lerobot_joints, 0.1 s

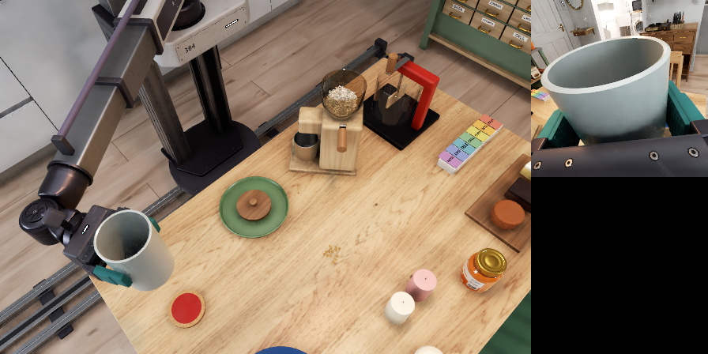R joints 50 170 189 90 -80 90, 699 -488 353, 87 50 0, 50 -87 0, 90. Torso joints 634. Camera 1071 -463 954, -46 31 -83, 65 75 -8
{"j1.pos": 49.7, "j2.pos": 170.1, "j3.pos": 188.5, "j4.pos": 89.9, "j5.pos": -79.7, "j6.pos": 90.0, "grip.pos": 95, "t1.pos": 633.8}

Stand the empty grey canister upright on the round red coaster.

{"j1.pos": 49.7, "j2.pos": 170.1, "j3.pos": 188.5, "j4.pos": 90.3, "j5.pos": -79.7, "j6.pos": 89.9, "grip.pos": 85, "t1.pos": 611.7}
